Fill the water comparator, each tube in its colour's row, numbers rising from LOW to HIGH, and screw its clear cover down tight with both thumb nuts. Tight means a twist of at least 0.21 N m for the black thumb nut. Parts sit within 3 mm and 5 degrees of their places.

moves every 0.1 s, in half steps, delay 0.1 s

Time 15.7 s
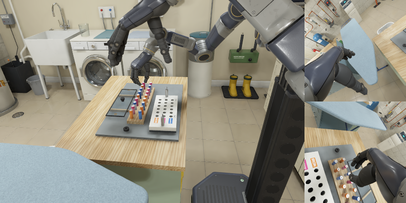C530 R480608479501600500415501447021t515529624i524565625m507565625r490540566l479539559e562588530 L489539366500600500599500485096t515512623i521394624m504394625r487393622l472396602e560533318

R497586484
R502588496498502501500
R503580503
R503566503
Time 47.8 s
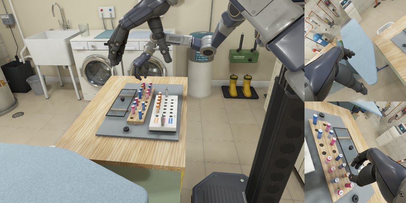C530 R477625534500600500414500448021t515529624i523565625m506565625r490540566l479539560e573585541 L489538366500600500599500485096t515512623i521394624m504394625r487393622l472396602e560533318

R504554499
R503534500
R503516500
hold
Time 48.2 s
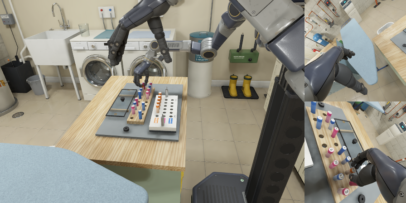C530 R477637536500600500414500449021t515529624i523565625m506565625r490540566l479539560e574587539 L489538366500600500599500485096t515512623i521394624m504394625r487393622l472396602e560533318

R502500499
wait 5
R502498499
hold
hold
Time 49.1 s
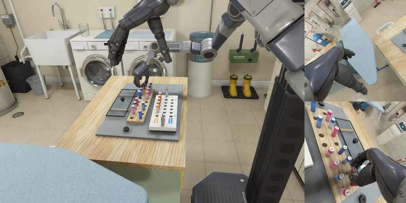C530 R477638535500600500414500449021t515529624i523565625m506565625r490540566l479539560e574587538 L489538366500600500599500485096t515512623i521394624m504394625r487393622l472396602e560533318

hold
Rt500505500i500495500m500495500
hold
Rt500505500i500495500m500495500
Rt500505500i500494500m500495500
Rt500500499m500499500
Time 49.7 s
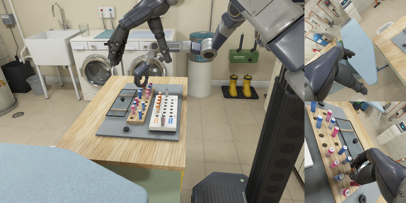C530 R477638535500600500414500449012t515533625i523560626m506560625r490540566l479539560e574587538 L489538366500600500599500485096t515512623i521394624m504394625r487393622l472396602e560533318

Ri500496500
Rt500507498i500498499m500497499
Rt501512497i499497498m500495498r500501498l500500498
Rr500500497l501500497
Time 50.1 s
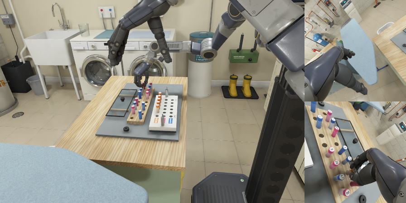C530 R477638535500600500414500449010t515533624i524556626m506559626r490540566l479539560e574587538 L489538366500600500599500485096t515512623i521394624m504394625r487393622l472396602e560533318

Rt501509498r500500497
R503488500r500500497l501501497
R503468500m499495498r500500497
R501442502i499496499r500500497l500500498
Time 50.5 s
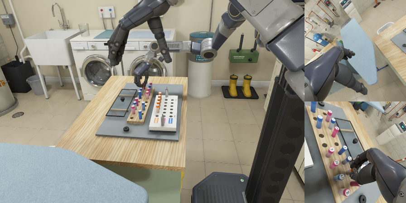C530 R477637535500600500414500449009t515535624i524557625m507559626r490540562l479539556e574587538 L489538366500600500599500485096t515512623i521394624m504394625r487393622l472396602e560533318

R503418500500496500500t501510497r500500497l500500498
R506406488500492500500l500500498e490472526
R510408471500492500500i499495498m500494497r500501498l500501498
R518428446499494498500t501511497i499494498r500501498l500501498
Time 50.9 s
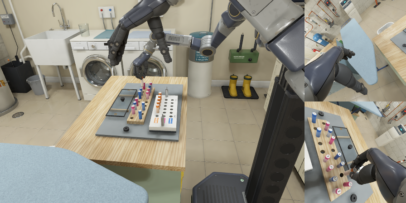C530 R477621534500600500416500446008t515535624i523558626m506559626r490540559l479540553e573584542 L489538366500600500599500485096t515512623i521394624m504394625r487393622l472396602e560533318

R524456419499492498500m500493497
R528482402500492500500t501512496r499501499l500501499
R529494399500492500500e506520479
R530498401499492498500e505518481
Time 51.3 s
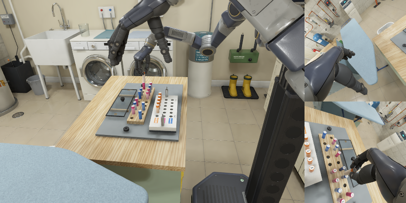C530 R482610518500600500419500442008t515535624i524557625m506559625r490541557l478541551e573585541 L489538366500600500599500485096t515512623i521394624m504394625r487393622l472396602e561533318

R530500401500492500500r500502499e501518479
R532500399500494500500e498518476
R530498401497494500500e493516475
R529500399497492500500e487512475
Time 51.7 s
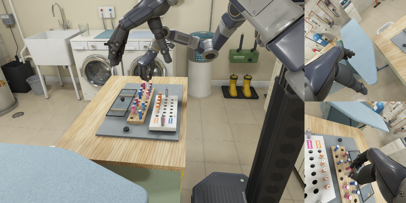C530 R488610496500600501422500438008t515535624i524557626m506559625r490543556l478542551e574589536 L489538366500600500599500485096t515512623i521394624m504394625r487393622l472396602e560533318

R529502399500492500500
R530510404500492500500
R529528409500492500500
R523548430498494501500
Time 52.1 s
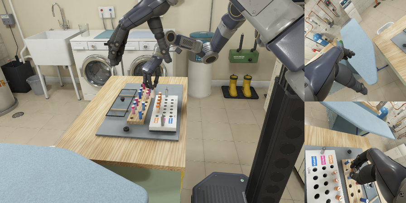C530 R494611474500600500426500433008t515535624i524557626m506559625r490543556l478542551e571592530 L489538366500600500599500485096t515512623i521394624m504394625r487393622l472396602e560533318

R512564461498498501500
R507566487e527518483
R503552497
R501532502
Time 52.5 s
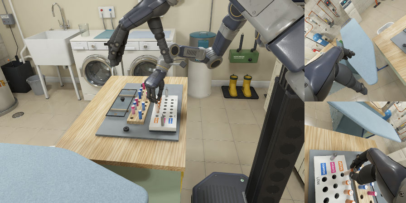C530 R497624463500600500427500431008t515535624i524557626m506559625r490543556l478542551e575596524 L489539366500600500599500485096t515512623i521394624m504394625r487393622l472396602e560533318

hold
hold
hold
hold
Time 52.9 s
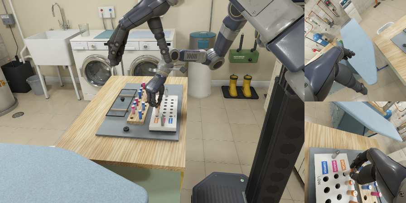C530 R497628463500600500427500431008t515535624i524557626m506559625r490543556l478542551e577597523 L489538366500600500599500485096t515512623i521394624m504394625r487393622l472396602e560533318

hold
hold
R503500503t500511497
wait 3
R503502503
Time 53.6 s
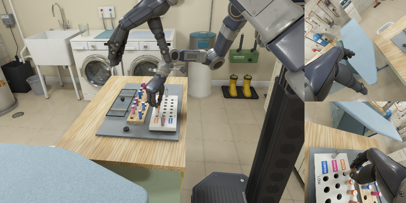C530 R497628463500600500427500431008t515535625i524557625m506559625r490543556l478542551e577597523 L489538366500600500599500485096t515512623i521394624m504394625r487393622l472396602e560533318

R503506503
R504508502
R503508500
R503510500
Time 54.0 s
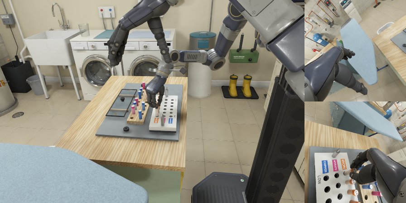C530 R497630463500600500427500431008t515535625i524557625m506559625r490543556l478542551e578598523 L489538366500600500599500485096t515512623i521394624m504394625r487393622l472396602e560533318

R503510500
hold
hold
hold
R501512502t500506498i500497499m500497498
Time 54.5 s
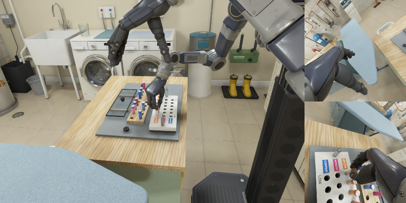C530 R497631463500600500427500431008t515535625i524557625m506559625r490543556l478542551e579598522 L489538366500600500599500485096t515512623i521394624m504394625r487393622l472396602e560533318

R501524502t500501500i500499500m500499500
Rt500498500i500502500m500501500
R504500502t500497500i500503500m500503500
R504476502t500497500i500504500m500504500
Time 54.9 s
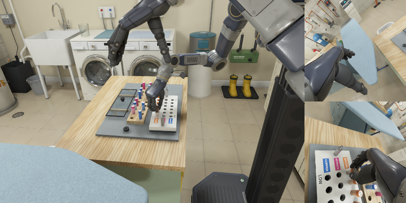C530 R497635463500600500427500431010t515533625i524558626m506560626r490543556l478542551e580599521 L489538366500600500599500485096t515512623i521394624m504394625r487393622l472396602e560533318

R501452504t500495500i500506500m500505500r500499502l500499501
R498430517500502500500t500497500m500503500r500500504l500499503
R495422535500506500500r500499504
R488448567500508500500r500497504l501499506e491482533
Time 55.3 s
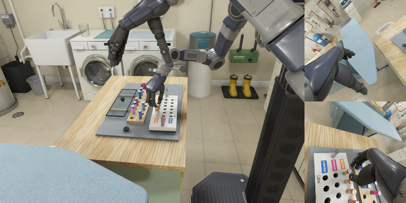C530 R497625465500600500427500432021t515529625i524564626m506565626r490543558l478541552e577597524 L489538366500600500599500485096t515512623i521394624m504394625r487393622l472396602e560533318

R480482596500508500500r500497504e509484534
R479498610500508500500r500498504l500500503
R479500610500506500500r500500502l500500502
R478500609500506500500r500500502
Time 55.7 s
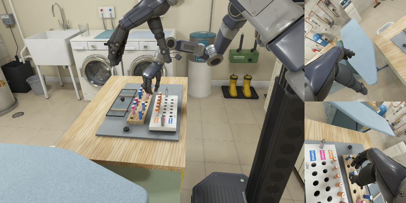C530 R493619483499600500423499436021t515529625i524565626m506565626r490540563l478540558e578594530 L489538366500600500599500485096t515512623i521394624m504394625r487393622l472396602e560533318

R478500609500508500500
R478500609502508499500r500500502l501499501
R478500609502508499500e493474536
R479498607500508500500r500501501
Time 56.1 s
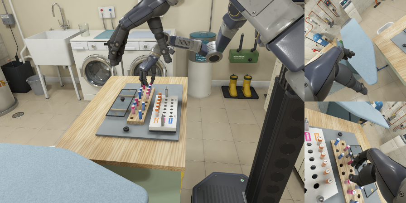C530 R487619507500600500420500441021t515529625i524565626m506565626r490540565l479539560e579591536 L489538366500600500599500485096t515512623i521394624m504394625r487393622l472396602e560533318

R479498607500506500500
R479500607500506500500
R478504603501508502500
R481526588501508502500
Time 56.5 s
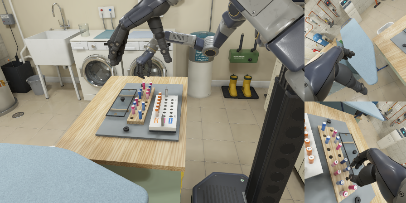C530 R482619531500600499417500445021t515529625i524565626m506565626r490540566l479539560e576585543 L489538366500600500599500485096t515512623i521394624m504394625r487393622l472396602e560533318

R486550565501506502500
R495566535500504500500e495502497
R500570510e498508491
R503556500
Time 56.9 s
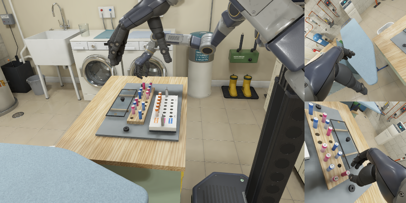C530 R479629545500600499414500449021t515529625i524565626m506565626r490540566l479539560e574583544 L489538366500600500599500485096t515512623i521394624m504394625r487393622l472396602e560533318

R502536499
R502516499
hold
hold
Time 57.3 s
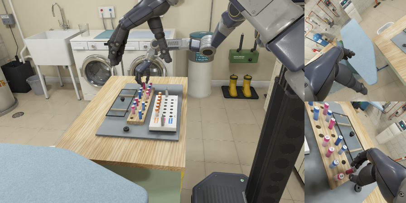C530 R479638545500600499414500449021t515529625i524565626m506565626r490540566l479539560e573584542 L489538366500600500599500485096t515512623i521394624m504394625r487393622l472396602e560533318

hold
hold
R502500499
hold
hold
R502498499
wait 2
Rt500506500i500494500m500494500
R503498500
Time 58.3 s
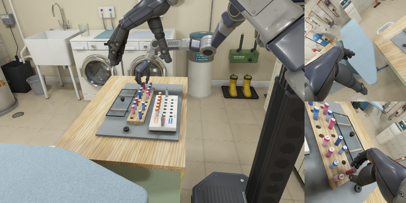C530 R478638545500600500414500449021t515529625i524565626m506565626r490540566l479539560e573585542 L489538366500600500599500485096t515512623i521394624m504394625r487393622l472396602e560533318

Rt500506500i500494500m500494500
Rt500506500i500494500m500494500
Rt500501499i500494499m500499499
Rt500504499i499498499m500498499
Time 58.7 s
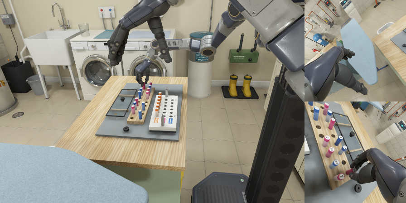C530 R479637545500600500414500449010t515534626i524557626m507559627r490540566l479539560e574585542 L489538366500600500599500485096t515512623i521394624m504394625r487393622l472396602e560533318

Rt501509497i499498499m500496498r500500499l500500499
Rt501514496i499497499m499494498r500500497l500500497
R503488500t501511497l501500497
R503470500i499495498r500500497
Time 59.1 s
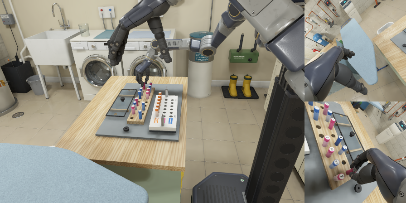C530 R479637545500600500414500449008t515535625i524558626m506559626r490540564l479539558e574585542 L489538366500600500599500485096t515512623i521394624m504394625r487393622l472396602e560533318

R503444500501498502500r500500497l501500497
R505418496500494500500r500500497
R513408484500492500500
R525412467500490500500t501511496r500500497l500500498e512486518
